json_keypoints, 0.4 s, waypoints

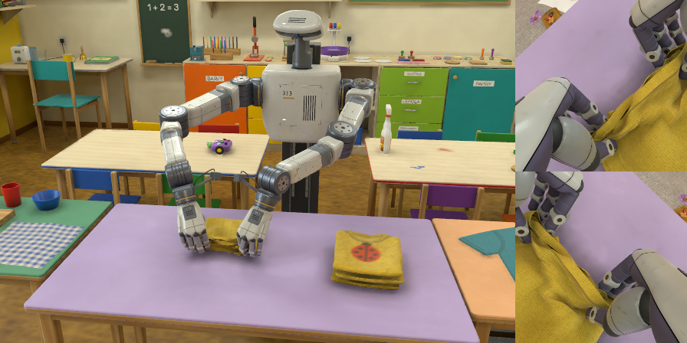R 691 -240 19, -24 13 -96, 92 34 -18, 4, tips 16 33 125, 23 52 126, 4 52 126, -13 49 123, -28 49 109. L 700 -118 19, -21 -14 -97, -93 34 15, 3, tips 16 -28 124, 20 -46 124, 8 -47 125, -13 -47 122, -28 -49 109. Camera 1933 89 752, -92 -13 -37, -13 99 -1
{"right": {"points": [719.9, -256.3, 134.1, 680.1, -244.5, 20.8, 702.3, -236.4, 16.4], "thumb": [16.2, 32.9, 125.1], "index": [22.9, 51.8, 126.1], "middle": [4.4, 51.9, 125.5], "ring": [-13.0, 48.5, 122.5], "little": [-27.9, 48.8, 108.8]}, "left": {"points": [726.0, -100.9, 134.6, 689.6, -114.2, 20.4, 711.0, -122.0, 16.9], "thumb": [16.2, -28.2, 123.8], "index": [20.3, -45.7, 123.9], "middle": [7.7, -46.8, 125.2], "ring": [-12.8, -46.7, 121.6], "little": [-27.9, -48.5, 109.5]}}

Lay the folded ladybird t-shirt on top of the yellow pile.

{"right": {"points": [718.7, -257.1, 136.1, 680.6, -244.8, 22.5, 699.1, -238.0, 18.9], "thumb": [18.9, 66.6, 110.3], "index": [19.1, 33.6, 117.6], "middle": [4.8, 42.9, 120.5], "ring": [-12.7, 47.9, 121.9]}, "left": {"points": [726.0, -100.8, 137.6, 691.1, -114.6, 23.2, 709.6, -121.4, 20.1], "thumb": [18.3, -57.1, 112.9], "index": [19.3, -31.8, 117.1], "middle": [5.2, -38.9, 120.8], "ring": [-12.8, -46.6, 121.6], "little": [-27.8, -49.2, 109.5]}}
